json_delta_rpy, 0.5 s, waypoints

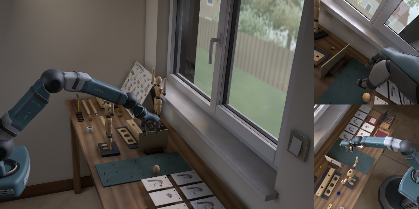R 724 188 181, 3 13 -99, 100 8 5, 28, tips 15 17 124, 15 77 125, 6 43 74. Base. Camera 380 -1376 1004, 21 90 -39, 98 -21 4

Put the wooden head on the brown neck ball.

{"arm": {"position": {"x": 9.9, "y": -102.8, "z": -115.1}, "rotation": {"roll": -7.7, "pitch": 1.4, "yaw": 0.7}, "thumb": {"thumb_x": 0.1, "thumb_y": -0.1, "thumb_z": 0.0}, "index": {"index_x": 0.0, "index_y": 0.1, "index_z": 0.0}, "middle": {"middle_x": 0.0, "middle_y": 0.0, "middle_z": 0.1}}, "base": {"forward": -0.1, "left": 0.0, "turn_left": 0.0}}
